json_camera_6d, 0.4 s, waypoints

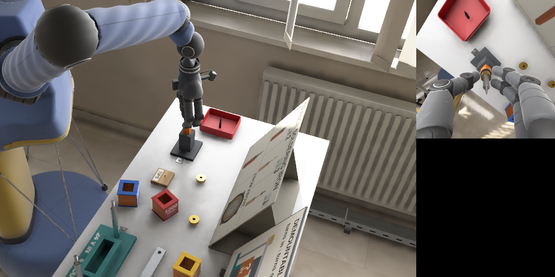R -63 -65 1583, -5 73 68, 35 65 -67, 23, tips 0 -23 176, 15 22 178, -15 22 178. Camera 1182, 5 -73 -69
{"arm": {"position": [-0.063, -0.065, 1.583], "rotation": [0.936, -0.202, 0.290, 0.349, 0.653, -0.673], "gripper": 0.023, "thumb": [0.000, -0.023, 0.176], "index": [0.015, 0.022, 0.178], "middle": [-0.015, 0.022, 0.178]}}

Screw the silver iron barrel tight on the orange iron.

{"arm": {"position": [-0.064, -0.066, 1.584], "rotation": [0.946, -0.180, 0.270, 0.320, 0.660, -0.680], "gripper": 0.008, "thumb": [0.000, -0.015, 0.177], "index": [0.015, 0.015, 0.178], "middle": [-0.015, 0.014, 0.178]}}
